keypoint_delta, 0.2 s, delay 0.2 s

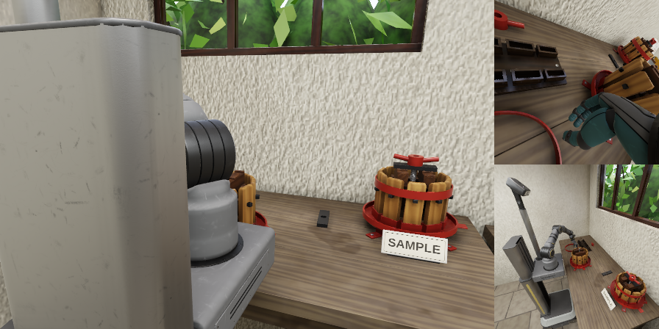R -303 363 953, -25 97 -3, 96 25 12, 16, tips 13 25 105, 20 54 105, 5 53 105. Base. Camera 444, 0 26 97, 100 0 0

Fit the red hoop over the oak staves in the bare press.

R494537500486494516485498505t500500500i500500500m500500500 B500500500
